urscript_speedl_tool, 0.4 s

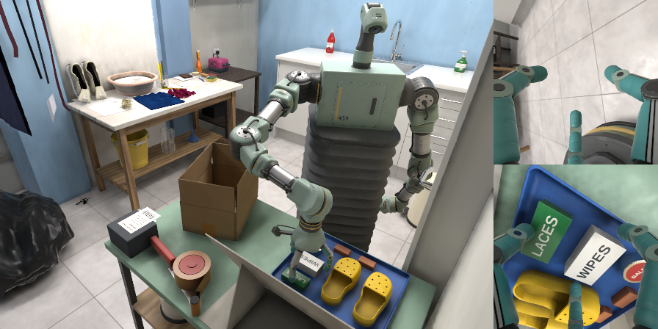R 181 727 669, 0 100 1, 64 -1 77, 112, tips 0 -64 146, 55 32 147, -56 32 146. L 752 1090 1448, 0 61 79, 85 42 -32, 80, tips 0 48 147, 41 -24 146, -42 -24 146. Base. Camera 1544, 1 50 87, 100 -1 0

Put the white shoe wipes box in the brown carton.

speedl(in_tool([-0.008, 0.000, 0.004, 0.00, 0.00, 0.00]), a=5) # right
rq_move(100) # right
set_thumb([0.000, 0.029, 0.001]) # right
set_index([-0.024, -0.014, 0.000]) # right
set_middle([0.027, -0.015, 0.000]) # right
speedl(in_tool([0.000, 0.000, 0.000, 0.00, 0.00, 0.00]), a=5) # left
rq_move(111) # left
set_thumb([0.000, 0.000, 0.000]) # left
set_index([0.000, 0.000, 0.000]) # left
set_middle([0.000, 0.000, 0.000]) # left
set_base([0.000, 0.000, 0.000])
